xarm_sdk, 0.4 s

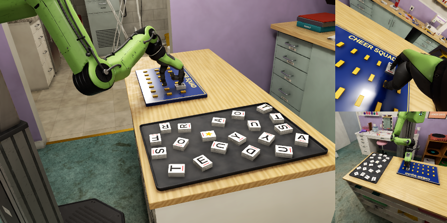R 445 -322 925, 4 12 -99, 66 -75 -6, 28, tips 15 18 124, 16 78 124, 6 44 74, -10 40 65. Base. Camera -401 -871 1344, 72 50 -48, 53 -84 -7
arm.set_servo_cartesian([445.4, -321.9, 925.0, -176.3, -6.4, 41.0])
arm.set_gripper_position(247)
arm.move_thumb(15.1, 17.7, 124.3)
arm.move_index(15.9, 77.6, 124.1)
arm.move_middle(6.2, 43.6, 73.9)
arm.move_ring(-10.3, 40.4, 65.4)
base.move(0.0, 0.0, 0.0)

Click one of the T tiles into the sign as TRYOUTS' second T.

arm.set_servo_cartesian([447.1, -322.6, 936.7, -176.5, -6.0, 40.8])
arm.set_gripper_position(235)
arm.move_thumb(15.2, 17.2, 124.3)
arm.move_index(14.1, 74.3, 126.3)
arm.move_middle(6.2, 43.7, 73.6)
arm.move_ring(-10.3, 40.4, 65.5)
